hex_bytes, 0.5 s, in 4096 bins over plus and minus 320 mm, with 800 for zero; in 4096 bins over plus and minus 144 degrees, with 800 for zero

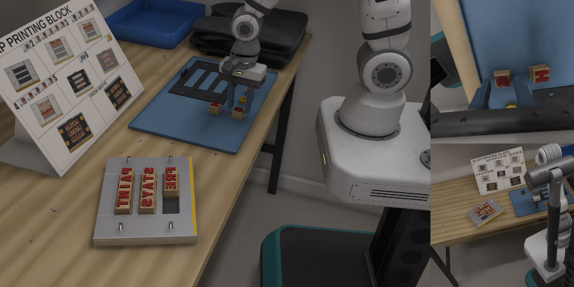R 93 614 1020, 0 100 0, -92 0 40, 38. Camera 655, 3 59 81, 100 -5 0

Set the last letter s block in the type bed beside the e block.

801802849800800800B58
